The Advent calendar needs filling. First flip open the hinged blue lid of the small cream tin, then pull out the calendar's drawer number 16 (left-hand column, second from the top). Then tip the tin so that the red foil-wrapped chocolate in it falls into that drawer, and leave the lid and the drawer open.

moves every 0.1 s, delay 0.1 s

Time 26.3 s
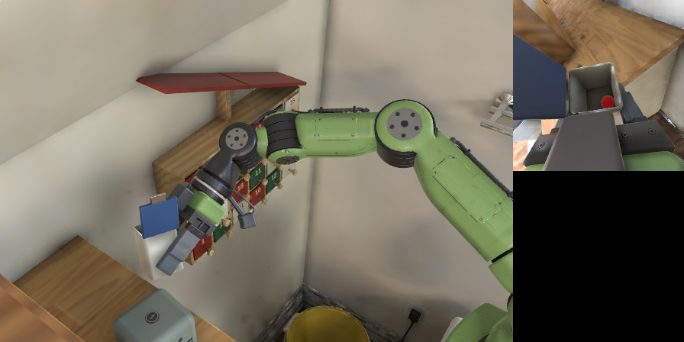C539 R462661389439552440456541580060e562618418

R505502512490515494500
R505503511490515494500
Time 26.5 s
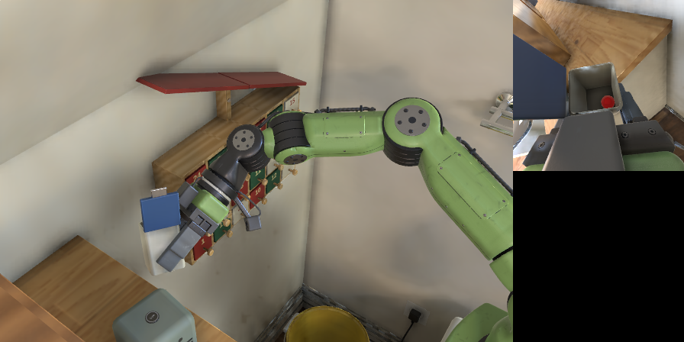C539 R462662391436551443464546581060e564618419

R506503512491515494500
R506502512491515494500
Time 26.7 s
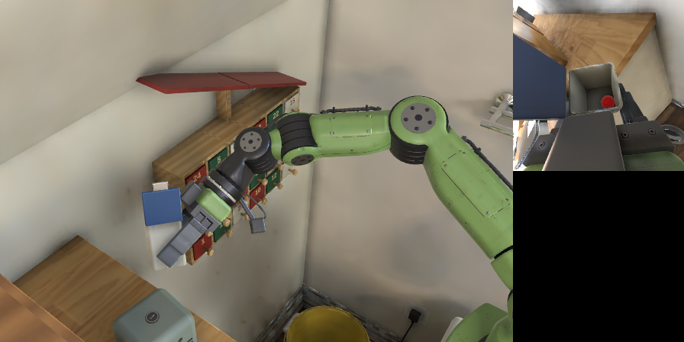C539 R463663394432550446476554581060e566619421

R506503512491515494500
R505503512491515494500
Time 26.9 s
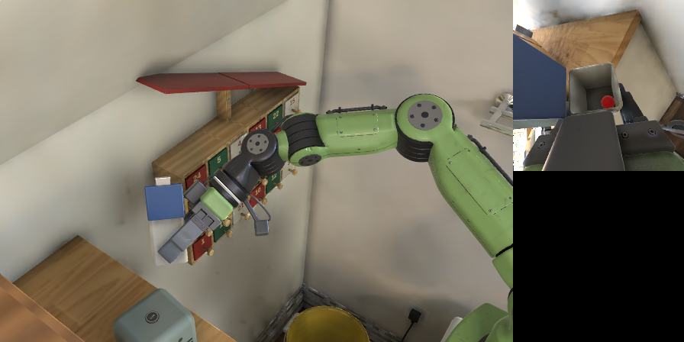C539 R464664397428550452490561578060e570619423

R505503513491515494500
R506503513491515494500
